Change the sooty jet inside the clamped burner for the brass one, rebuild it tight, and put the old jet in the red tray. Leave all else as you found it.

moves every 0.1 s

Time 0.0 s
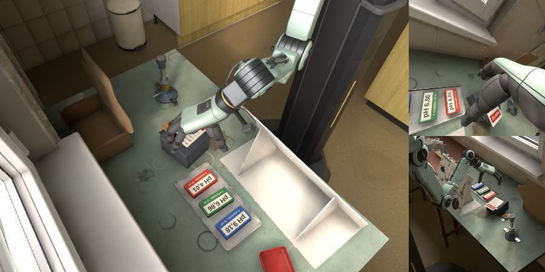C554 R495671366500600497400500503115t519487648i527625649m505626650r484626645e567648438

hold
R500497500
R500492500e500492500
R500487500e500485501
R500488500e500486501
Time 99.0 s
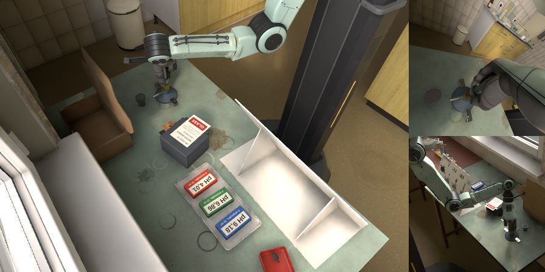C554 R462692457499600501503499600024t519534649i531577650m508577650r486552567e547640452

R500500500500481500500
R500500500500464500500t500500499i500500499m500501500
R501500500500458500500t500498500i500502500m500502500
R501500500500460500500t499494500i500507500m500506500r500499502
R500500500500461501500t500493500i499508499m500508499r500497507
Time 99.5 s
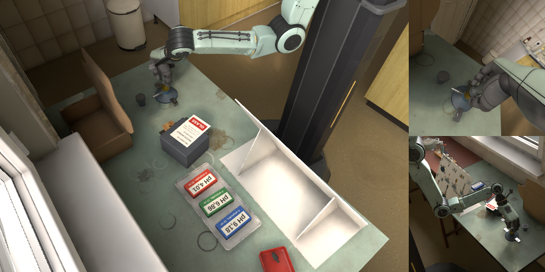C554 R462692457501600501446500584030t519531648i532580650m508580650r486551567e564645457

R500500500499464501500t500497501i499505500m500505500r500497509
R500499500499468501500t501500500i500501500m501501500r500498508
R500499501500469501500r500500505
R500500501500470501500i500499500r500500503
R500500501500471501500r500500502
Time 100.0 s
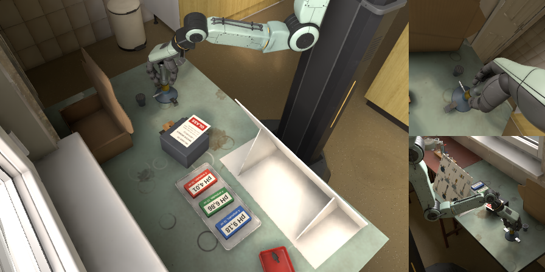C554 R462692457500600501407500536037t520528648i531584650m508584650r486548578e577646462

R500500501500472500500
R500500500499473500500
R500500500499473500500
R500500501500473500500
R500500501500473500500
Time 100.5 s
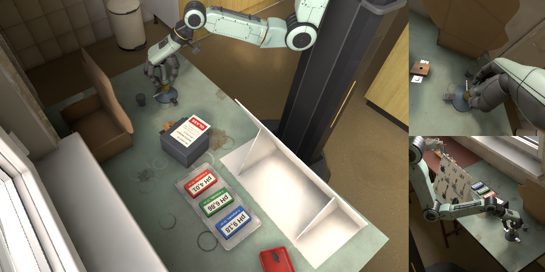C554 R462692457500600500401500483037t520528648i531584650m509584650r486548579e576646463

R500500501500473500500
R499500500500471500500
R500500500500469500500
R500500501500468500500
R499500501500466499500
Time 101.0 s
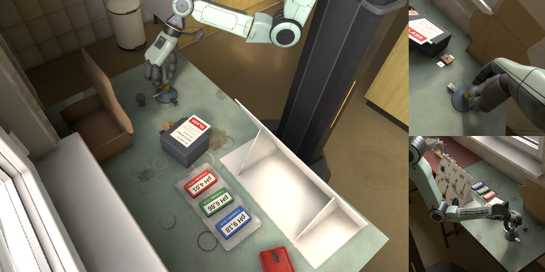C554 R462692457499600501427500432037t520528648i531584650m509584650r486548579e566645465

R499500500500462499500
R499500500500459499500
R499500501500457499500
R500500501500455499500
R500499500500463499500
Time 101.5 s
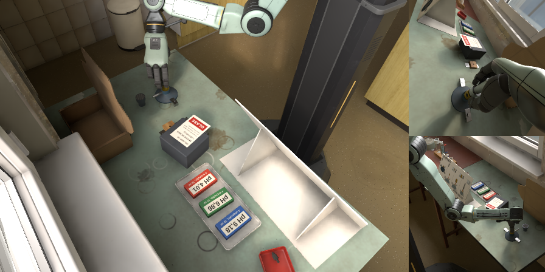C554 R462692458499600499504499400037t520528648i531584650m509584650r486548579e542638471

R500499499501481499500
R500500499501495499500
R501500500
hold
hold
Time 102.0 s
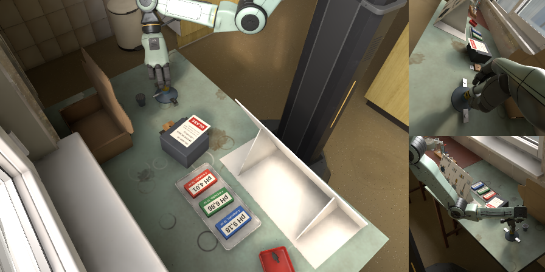C554 R462692458499600500514500401037t520528648i531584650m509584650r486548579e537636471

Ri500499500m500499500
R500501500t500503500i500495500m500495500
R500501500500500499500t500507500i500492500m500492500
Rt500510500i500490500m500490500
Rt500509500i500495500m500495500
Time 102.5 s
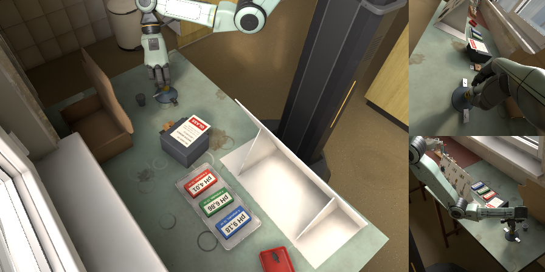C554 R462692457501600500514500401023t520534649i531577650m509577650r486548579e536636471

R500500500500504500500t500502499m499498499
R500501500500521500500t501512496i498493497m499494497r500500498
R501501500501538500500t502522493i498488496m499489495r500500496
R501500500501544501500t503526491i498487495m500488495
R501500500500543501500t503526491i498486495m500487495r500500496
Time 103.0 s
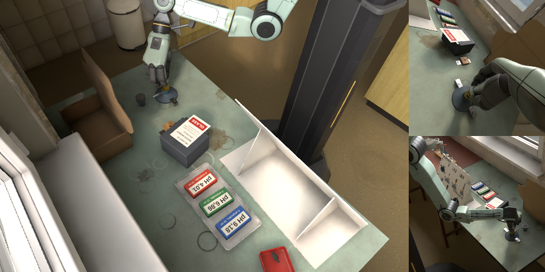C554 R462692458501600501459501409021t519536648i531576650m508576649r486548576e550642469

R501500500500541501500r500500497
R501500499500538501500m499487495r500500497
R501500499500535501500i497486496r500501497
R500500499500533500500
R500499499500531500500r500501497
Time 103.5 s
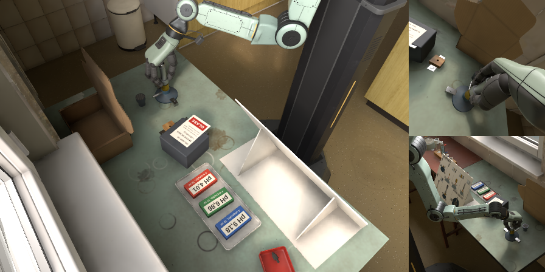C554 R462692457501600500411501455021t519536648i531575650m508576649r486549571e570646464

R500500499501529501500
R500500499501528501500t504526491r500501498
R500500500501528500500
R500500500501527500500r500502499
R500500499501527500500
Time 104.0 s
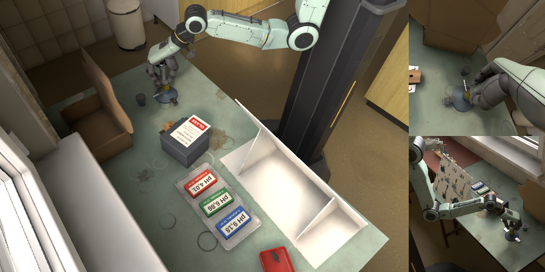C554 R462692457501600500400501507021t519536648i531575650m508575649r486551568e577646462

R500500499500528500500
R500500499500528500500
R500500499501529500500
R500500499501530500500
R500500499500530500500
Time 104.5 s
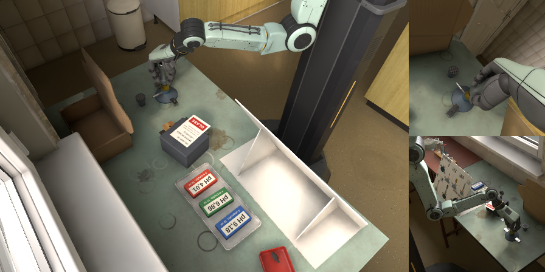C554 R462692457500600500420500560021t519536648i531576650m508575649r486552568e574646461

R500500499500532499500
R499500499500536499500
R499500499500538499500
R499500499500540499500
R499500500500543499500
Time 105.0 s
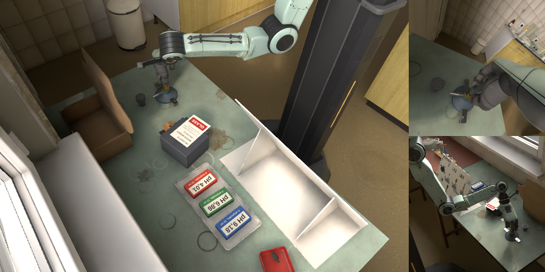C554 R462692457499600500479500598021t519536648i531575650m508575649r486552568e557643455

R499500500500536499500
R499500500500518498500
hold
hold
R500499500t503521493i498488496m500490496
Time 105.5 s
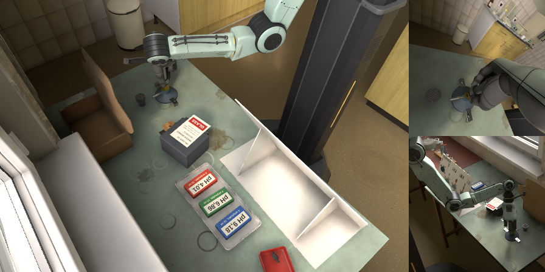C554 R462692457500600500504500600021t519536648i531575650m508575649r486552568e547640452

Rt501508498i499496499m500496499
Rt499500500i500501500m500501500
R500499500499497501500t500499500
R500499499499481501500
R501500500500464500500i500501500m500501500
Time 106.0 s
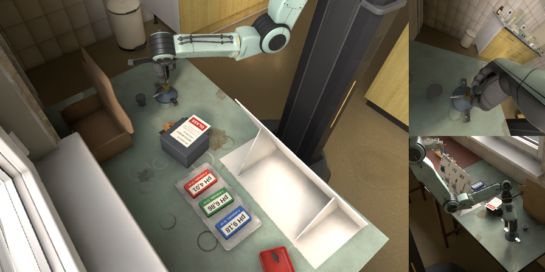C554 R462692457500600499491501600025t519533648i531577650m508578650r486552568e551641453

R501500500500458500500t500498500i500502500m500502500
R501500500500459501500t500494500i500507500m500507500r500499503
R501500500500461501500t500493500i500508499m500507499r500497507
R501500500500464501500t500496501i500504500m500504500r500497508
R500500501500468501500t501500500r500499506
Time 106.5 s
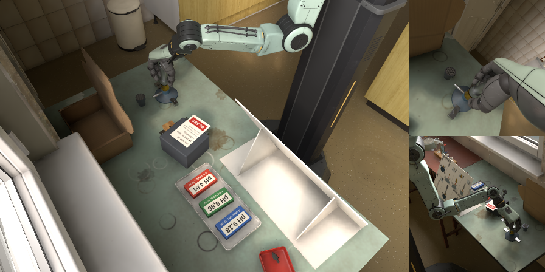C554 R462692457501600500421500561039t519527649i531585650m508585650r487549576e571646460

R500500500499470501500t500501500i500499500r500500505
R501501500499470501500r500500503
R501501501499471500500
R500500501499473500500
R500500500500473501500
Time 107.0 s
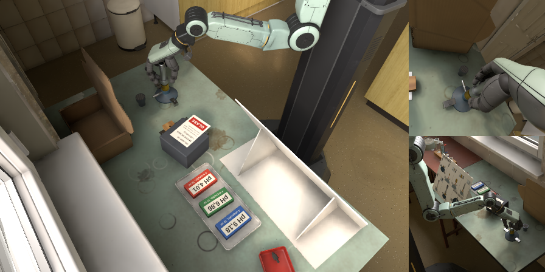C554 R462692457500600500400500510038t519528649i531584650m508585650r486549579e578646462

R500501500500473501500
R500500500500473500500
R500500501500472500500r500500501
R500500501499472500500
R500500501499472500500
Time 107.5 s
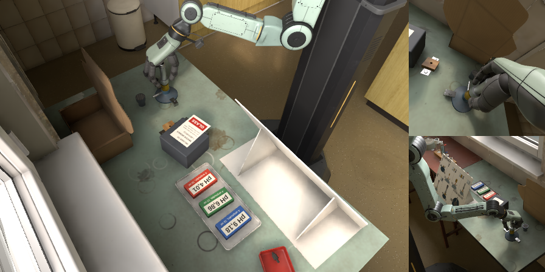C554 R462692457500600499409499458038t519528649i531584650m508585650r486549580e573646463

R500501500500469499500
R499500500500467499500
R499500501500466500500
R500500501500462500500
R500500500500460499500
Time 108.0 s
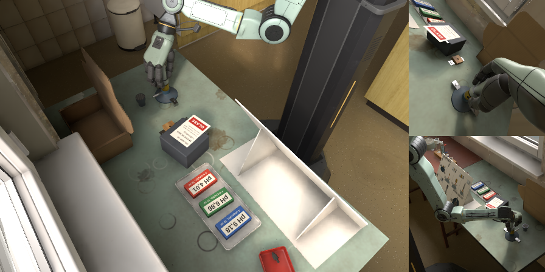C554 R462692457499600500456499410038t519528649i531584650m508585650r486549580e557643468

R499500500500457499500
R499500500500455499500
R500499500500463499500
R500499500501481499500
hold
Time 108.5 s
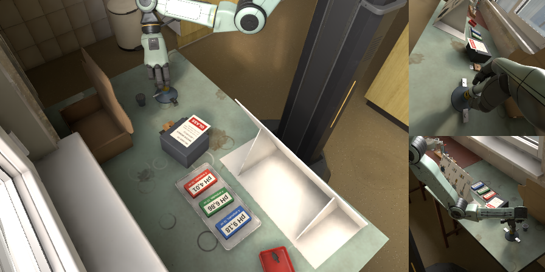C554 R462692458500600500514500401038t519528649i531584650m508585650r486549580e537636471

hold
hold
R500501500t500503500i500497500m500497500
Rt500506500i500494500m500493500
R501501500t500509500i500491500m500490500
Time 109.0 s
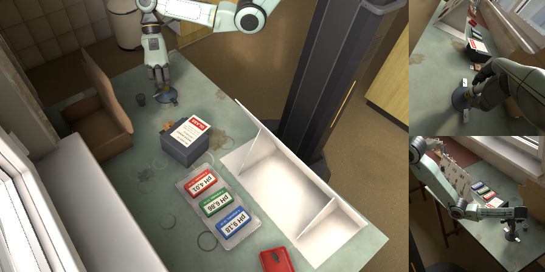C554 R462692458500600500514500401029t519532649i531580650m508580650r486549580e537636471

R501501500t500509500i500495500m500495500
Rt501500500i500495500
R500501500500504500500t501504498i499498499m500497498r500500499
R500501500500520500500t502515495i499493497m500491496r500500497
R501500500500537500500t503525492i498489496m500487495r500500496
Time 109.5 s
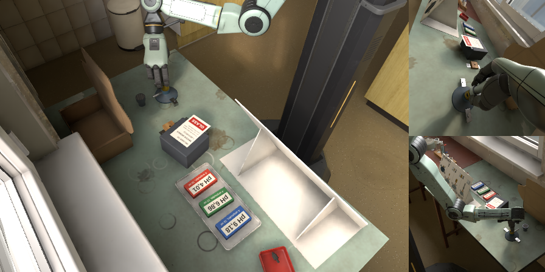C554 R462692458501600500493500400022t520535648i531576649m508576649r486549578e541638471

R501500500500544500500t503526491i498487496r500500496
R501500500500543500500r500500497
R501500499500541501500m499487495r500500497
R501500499500538501500t503525492r500500497
R501500499501535501500r500501497
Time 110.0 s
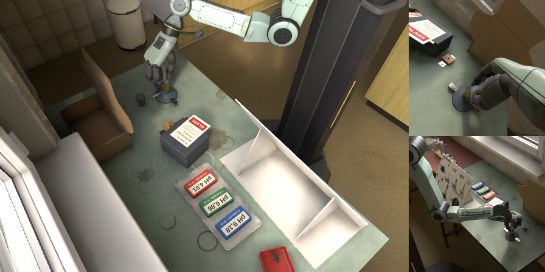C554 R462692457501600499424500435021t519536648i531576649m507576650r487549573e564645466

R501500499501534500500r500501497
R500500499500531500500
R500500499500529501500r500501497
R501500500501528501500
R500500500501527500500
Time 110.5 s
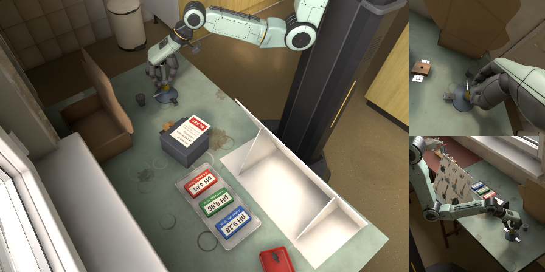C554 R462692457500600500402500481020t519536648i531576650m507576650r486551569e576646463

R500500499500527500500r500501499
R500500499500528500500
R500500499501528500500
R500500499501527500500
R500500500500528500500
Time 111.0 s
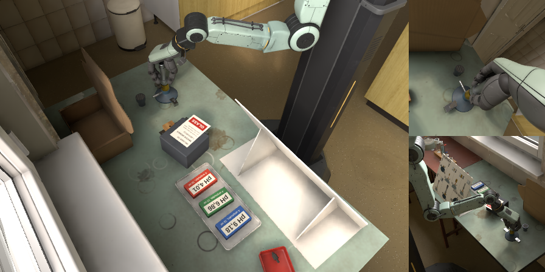C554 R462692457500600500408500539020t519536648i531576650m507576650r486552568e577646462

R500500500500530500500
R500500499500531499500
R500500499500533499500
R500500500500536499500
R500500500500538499500
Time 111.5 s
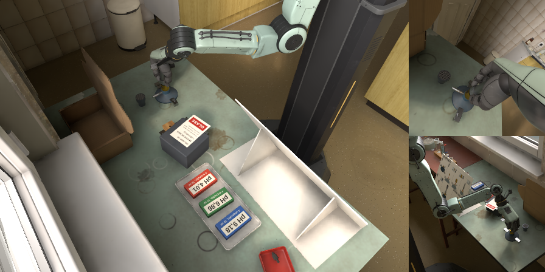C554 R462692457500600499450500587020t520536648i531576650m507575650r486552568e565645458

R500500500500540499500
R499500500500542499500
R500500500501535499500
R500500500501518499500
hold
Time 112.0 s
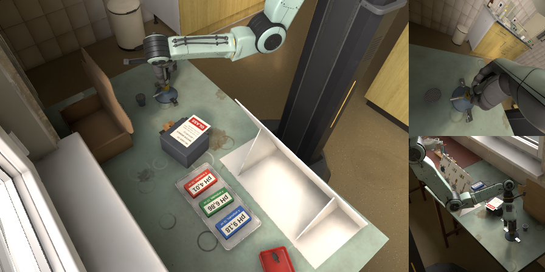C554 R462693457500600501504499600020t520536648i531576650m507575650r486552568e547640452

R500499500499500500500
hold
R500500500t501525492m500488495
Rt500514496i499493498m500493497
R500499500t500501500i500499500m500499500
R500499500500499500500t500499500i500501500m500501500
hold
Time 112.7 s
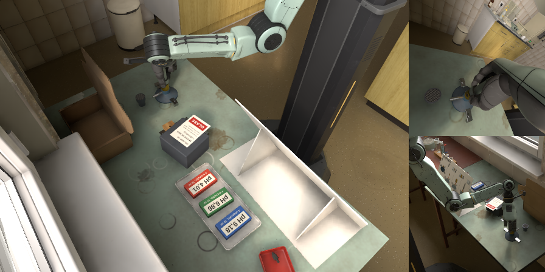C554 R462692457500600500503500600024t520534649i531577650m507577650r486552568e547640452

R500499500500491501500i500501500m500501500
R500500500500473501500t500500499i500501500
R501500500500460500500t500496500i500504500m500504500
R502499500500459500500t500494500i500506500m500508499r500498505
R501500501500461501500m501507499r500497508
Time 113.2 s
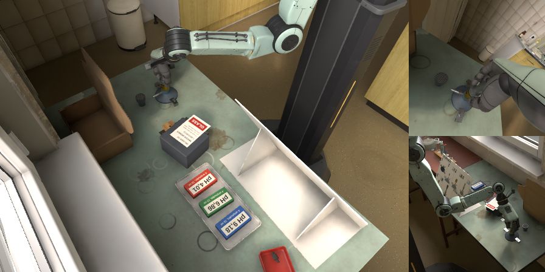C554 R462692457501600500448500585035t520529648i531583650m507583649r487550571e562644457

R500501501500462501500m501503500r500497508
R500500500500465501500r500499506
R500500500499468501500r500500504
R500500501499469501500m500499500
R500500501500471501500
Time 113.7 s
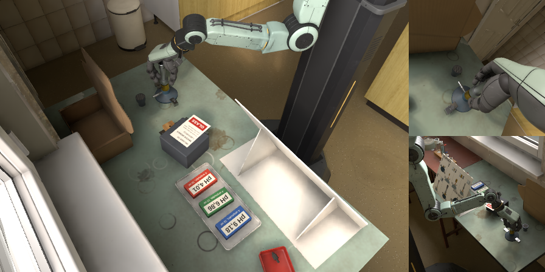C554 R462692457500600500407500537037t520528648i531584650m508584650r486548579e576646462

R500500500500472500500t500501500r500500501
R500500500500472500500
R500500501499473501500
R501500501499473500500
R500500500500473500500
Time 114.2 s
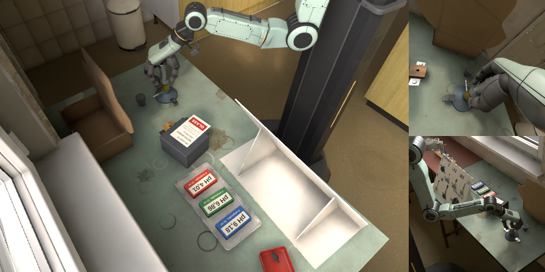C554 R462692457500600500401500484036t520528648i531584650m508584650r486548580e577646463

R500500500500473500500
R500500501500473500500
R500500501500470500500
R500500500500468500500
R499500501500467499500
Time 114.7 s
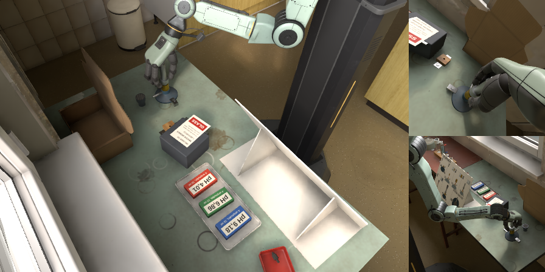C554 R462692457499600500422499438036t520528648i531584650m508584650r486548580e567646465

R499500501500464499500
R499500500500461499500
R500500500500459499500
R500500500500456499500
R500500500500455499500
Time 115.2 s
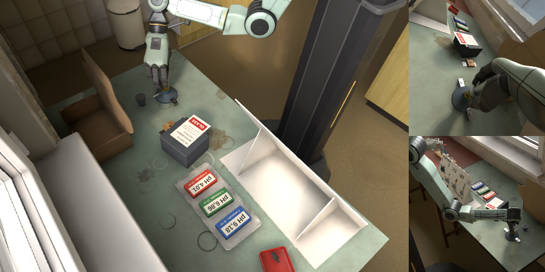C554 R462692458499600500496500400036t520528648i531584650m508584650r486548580e545640470

R499500500500470499500
R500499500500489499500
hold
hold
R500501500501500500500i500499500m500499500
